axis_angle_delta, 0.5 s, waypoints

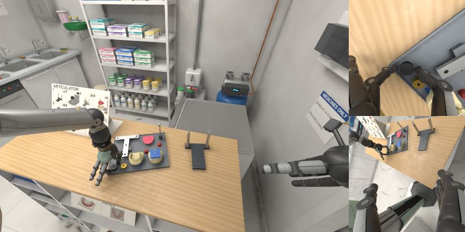R 393 -185 364, 20 64 -74, 42 -74 -52, 126, tips 0 -75 145, 23 74 147, 0 74 147, -23 74 147. L 483 422 26, -1 0 -100, 94 -34 -1, 35, tips 0 27 145, 23 -102 129, 0 -26 147, -23 -102 129. Base. Camera 138 21 695, 76 19 -62, 24 -97 0

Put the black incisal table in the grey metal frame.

right position: 0.0 0.0 0.0
left position: 0.0 0.0 0.0; rotation: -0.12 0.99 -0.08 0.1; gripper: 1.4; thumb: 0.0 -0.5 0.0; index: 0.0 -0.1 -0.1; middle: 0.0 0.6 0.0; ring: 0.0 -0.1 -0.1
base: 0.0 0.0 0.0
